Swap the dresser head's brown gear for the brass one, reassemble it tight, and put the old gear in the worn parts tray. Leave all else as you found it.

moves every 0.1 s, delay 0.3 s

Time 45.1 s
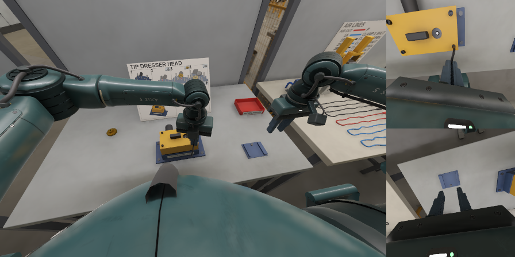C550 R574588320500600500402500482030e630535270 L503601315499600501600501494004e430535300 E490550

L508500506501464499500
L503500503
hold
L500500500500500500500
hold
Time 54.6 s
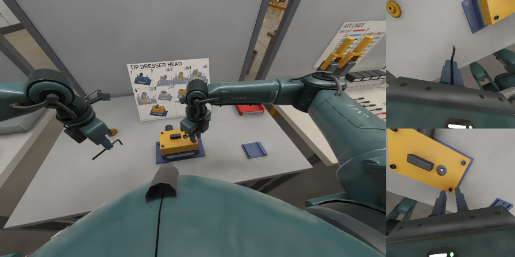C550 R504607324500600500568500574022e578546317 L432589304501600502585501447004e372535253 E490550

L464500473500555500500
L464500474500555501500
L466500475500553501500
L466500475500553501500
L466500475500553500500
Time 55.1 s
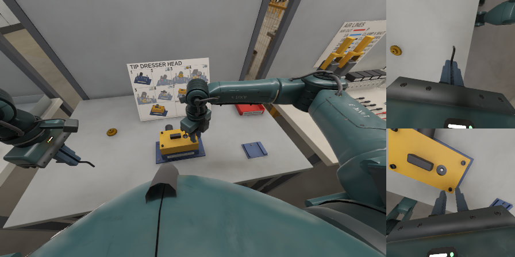C550 R504606324500600500567500574022e578546317 L411588289501600501490501400004e366535227 E490550

L465500475500553500500
L466499475500552500500e509501463
L476499482500538501500e507502474
L490500492500517501500e502502490
Le499500499
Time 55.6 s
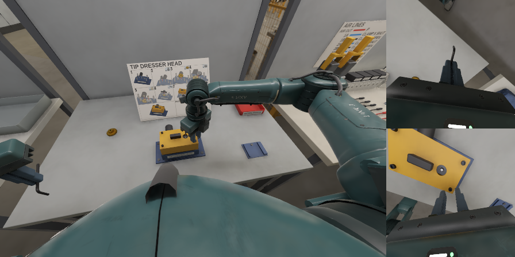C550 R504606324500600500567500574022e578546317 L393588276501600500413501451004e369534204 E490550

L500500501500501500500
hold
L500500500
R500500499500500500495
R500503500
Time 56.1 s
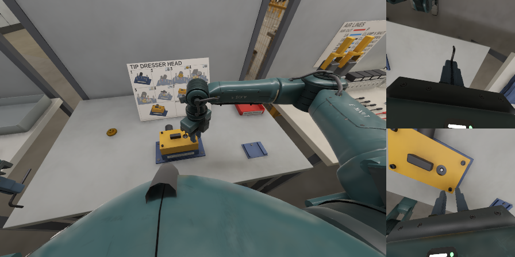C550 R504606324500600500567500574022e578546317 L386588271500600500402500483004e371535197 E490550

R500507500
R500510500
R500511500
R500508500
R500503500500500500483
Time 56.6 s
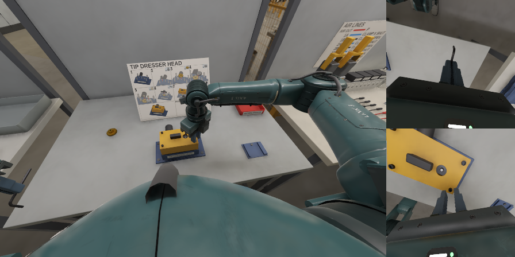C550 R504607324500600500567500574017e578546317 L386588271500600500401500483004e371535197 E490550

R500500500
hold
hold
R500500500500499500500
R500500500500484500500
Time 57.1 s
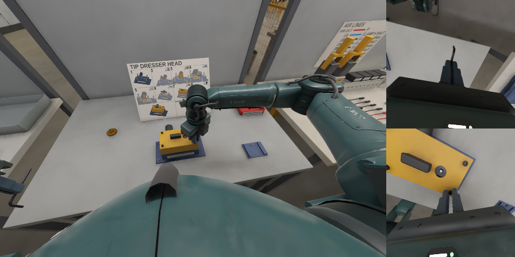C550 R504611324500600500567500574009e578548317 L387588271500600500401500483004e371535197 E490550

R500500500500462500500
R500500500500449500500
R500500499500445500500
R500500499500445500500
R500500499500444500500
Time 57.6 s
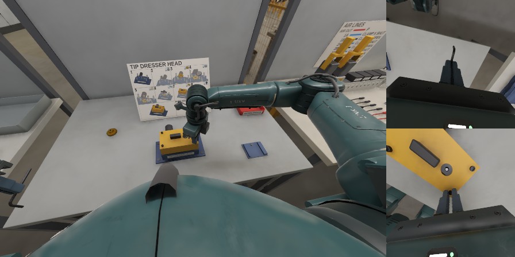C550 R504611324500600500546500589008e578547317 L386588271500600500401500483004e371535197 E490550

R500500499500444500500
R500500498500444499500
R500500498500444499500e497491502
R500500498500444500500
R500500498500445500500
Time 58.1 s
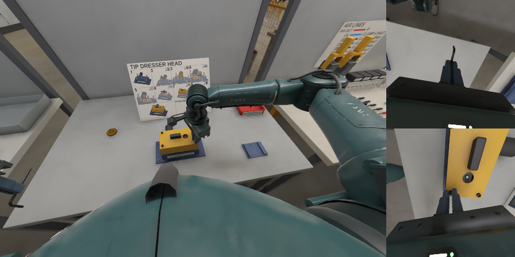C550 R504611324499600500450500587008e578545317 L387588271500600500401500483004e371535197 E490550

R500500498500445500500
R501500498500444499500
R501500497500444499500
R501500497500444499500
R501500498500445499500
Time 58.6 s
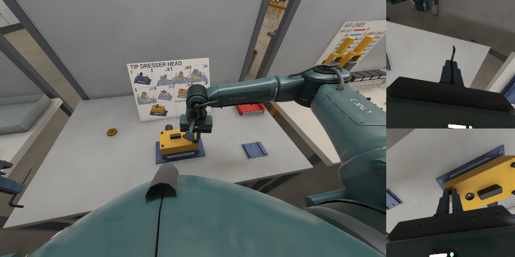C550 R504611324499600500400499494008e578542317 L387588271500600500401500483004e371535197 E490550

R502500498500445499500
R502500498500445499500
R502500498500460499500
R502500498500482499500
hold
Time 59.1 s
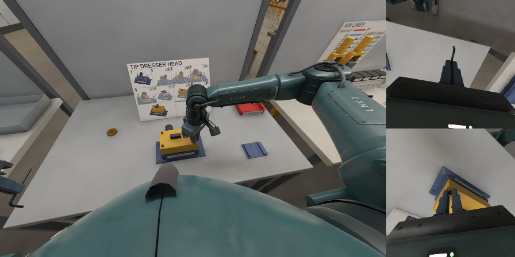C550 R503611324499600500452500412008e577540318 L387588271500600500401500483004e371535197 E490550

hold
R502500498499503499510
R502500498499508499508
R502500499499528499500e500499500
R500499500500549499500 Le500501501
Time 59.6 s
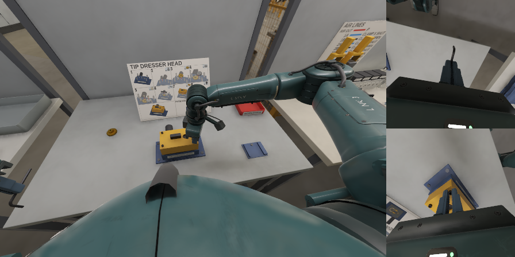C550 R503611324499600500476500403008e577540318 L387588271500600500401500483004e371535197 E490550

R500500500500560500500
R500500500500561500500
R500499501500561500500e499502500
R500500500499562500500
R500501500499562501500
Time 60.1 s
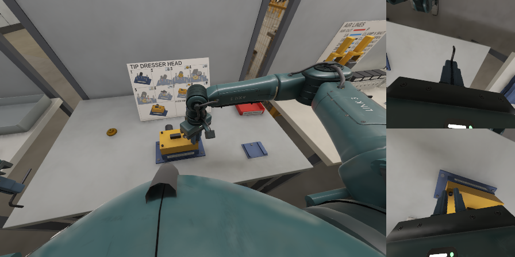C550 R504610324500600500418500442016e577541318 L387588271500600500401500483004e371535197 E490550

R500501500500562500500
R500500500500561500500
R500499500500561500500
R500500500500562500500e502503499
R500500500500561500500
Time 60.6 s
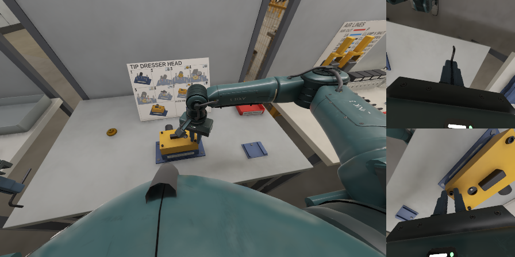C550 R504610324500600500412500548016e578543317 L386588271500600500401500483004e370535197 E490550

R500500500500561500500
R500500500500561501500
R500500500500562501500
R500500500500561500500e502505499
R500500500499561500500
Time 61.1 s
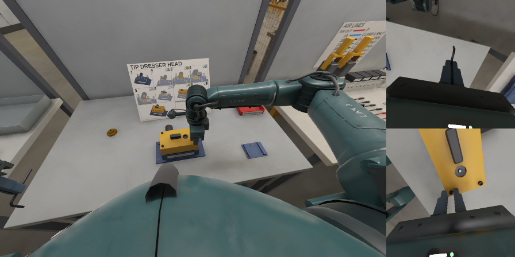C550 R504611324500600500504500600016e578546317 L387589271500600500401500483004e371535197 E490550

R500500500499562500500
R500500500500562500500
R500500500500561500500e501505499
R500500500500561500500
R500500501500562500500
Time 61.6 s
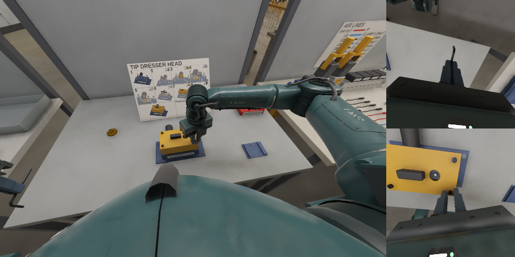C550 R504611324500600500592500540016e578550316 L387588271500600500401500483004e371535197 E490550

R500500500500562500500
R500501500499561500500
R500500500499561500500
R500500500500557500484e500504499
R500500500500537500500
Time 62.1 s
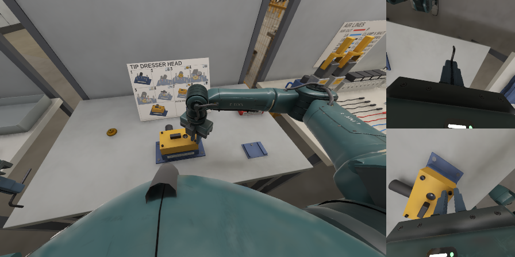C550 R504610324500600500576500435016e578553315 L387588271500600500401500483004e371535197 E490550

R500500499500514500500
hold
R501500499500496500500
R501500499500475500500
R501500499500452500500
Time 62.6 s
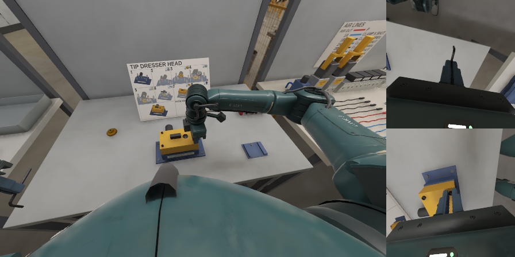C550 R504610324500600500520500402009e578555315 L387588271500600500401500483004e371535197 E490550

R501500499500440499500
R501500499500437499500
R501500499500437499500
R501500498500437500500
R501500498500437500500
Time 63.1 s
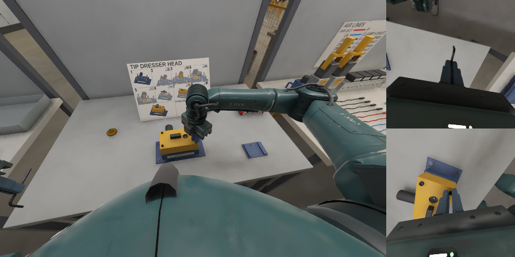C550 R504610324500600500576500436009e578554315 L387588271500600500401500483004e371535197 E490550

R501500498500437499500
R501500498500437499500e500490502
R501500498500437499500
R501500498500436499500
R501500498500436499500
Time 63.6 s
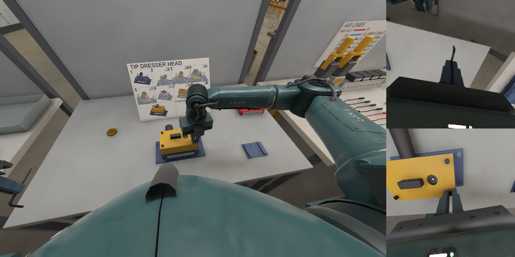C550 R503610324500600500591500541009e578550316 L387588271500600500401500483004e371535197 E490550

R501500499500437499500
R502500499500437499500
R502500499500437500500
R502500499500437500500
R501500499500437499500e498490502
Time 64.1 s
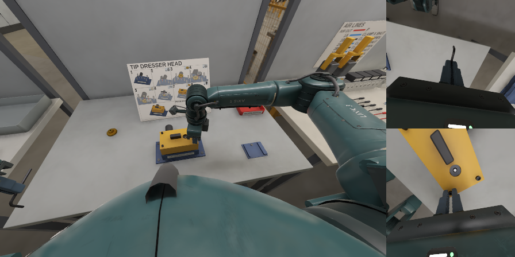C550 R503611324500600500502500600009e578547317 L387588271500600500401500483004e371535197 E490550

R501500499501437499500
R501500499500437499500
R501500499500437499500
R501500499500437499500
R501500499500438500500
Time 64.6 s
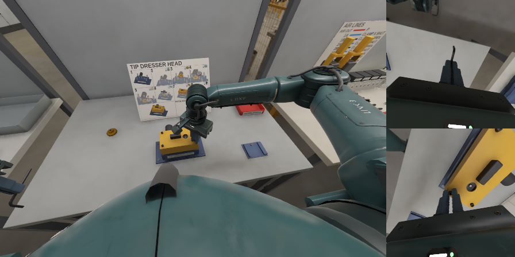C550 R503610324500600500416500555009e578543317 L387588271500600500401500483004e371535197 E490550

R501500499500438500500
R501500499500438500500
R501500499500438499500
R501500499501442499500
R500500499500463500500
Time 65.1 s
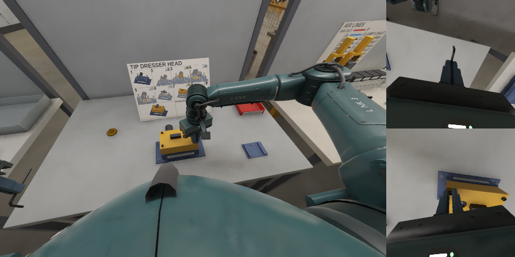C550 R504610324500600500421499438009e578541318 L387588271500600500401500483004e371535197 E490550

R500500499500485500500
hold
hold
R500500499500502500510
R500500499500508500507e500498500
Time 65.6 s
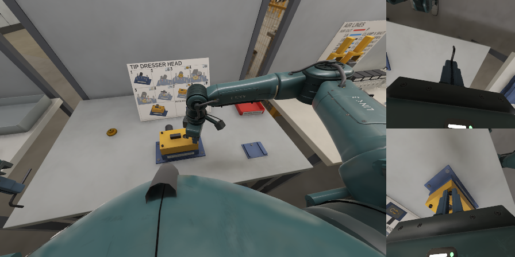C550 R504610324500600500476500403009e577540318 L387588271500600500401500483004e371535197 E490550

R500500499499528500500 Le500501501
R500500500499549500500
R500500500499559500500e500502500
R500499501500561500500
R500500500500562500500
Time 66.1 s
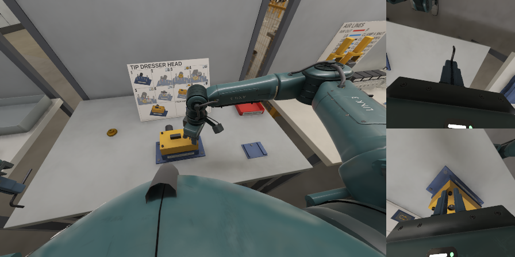C550 R504610324500600499451499413016e577540318 L386588271500600500401500483004e371534197 E490550

R500500500500561500500
R500500500500561500500
R500500500500562500500
R500500500500562500500
R500501500500561501500
